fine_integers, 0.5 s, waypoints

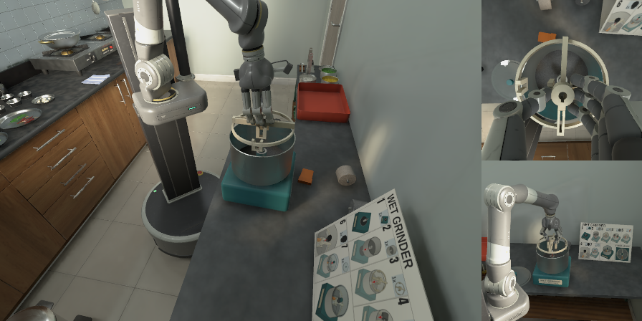R 515 215 327, 12 12 -99, 71 -70 0, 36, tips 0 -29 175, 30 24 177, 0 30 179, -30 23 177. Base. Camera 1068 -176 727, -66 36 -66, 50 86 -3
51547,21522,32733,-28288,-11862,-2457,3612,0,-2909,17544,3035,2371,17685,0,3033,17865,-3034,2295,17713,0,0,0

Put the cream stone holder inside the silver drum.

51506,21407,29816,-28340,-11894,-2357,2121,0,-2494,17444,3034,2461,17684,0,2240,17669,-3034,2370,17712,26,0,-4
